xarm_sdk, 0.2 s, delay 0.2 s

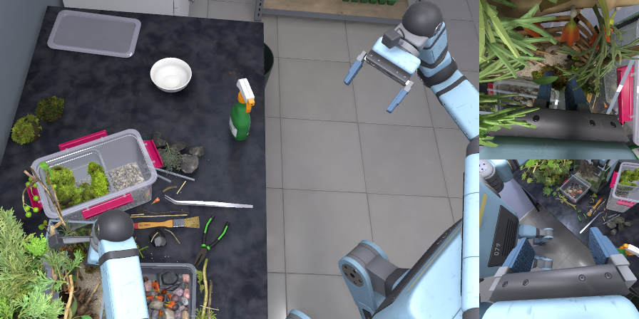R 445 -82 488, -9 80 -60, 99 13 2, 94. L 663 507 158, 24 29 -93, 72 -70 -3, 25. Camera 240 594 1268, 30 -40 -87, -69 -71 9
right.set_servo_cartesian([444.7, -82.4, 487.9, 177.8, -53.2, 99.4])
right.set_gripper_position(850)
left.set_servo_cartesian([663.0, 507.2, 157.6, -178.0, -21.7, 45.1])
left.set_gripper_position(224)

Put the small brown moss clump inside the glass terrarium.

left.set_servo_cartesian([663.0, 507.0, 157.9, -178.0, -21.7, 45.1])
left.set_gripper_position(287)
